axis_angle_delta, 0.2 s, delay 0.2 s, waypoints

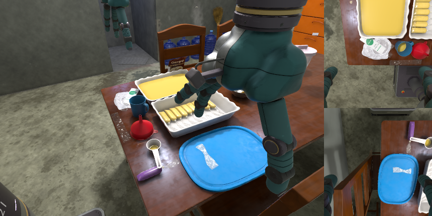R 710 -168 327, 0 0 -100, 0 100 0, 202, tips 0 -119 232, 37 164 206, 0 116 235, -37 164 206. L 669 565 376, 0 0 -100, 0 -100 0, 202, tips 0 120 232, 37 -164 206, 0 -117 234, -37 -164 206. Camera 462 -353 619, 33 73 -60, 90 -43 -3

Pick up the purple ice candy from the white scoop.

right position: -0.3 0.4 -0.5; rotation: -0.29 0.00 0.96 3.7; gripper: 19.5; thumb: 0.0 0.9 0.0; index: 0.0 0.0 0.0; middle: 0.0 -0.9 0.0; ring: 0.0 0.0 0.0
left position: 0.0 0.0 0.0; gripper: 19.5; thumb: 0.0 -0.9 0.0; index: 0.0 0.0 0.0; middle: 0.0 0.9 0.0; ring: 0.0 0.0 0.0
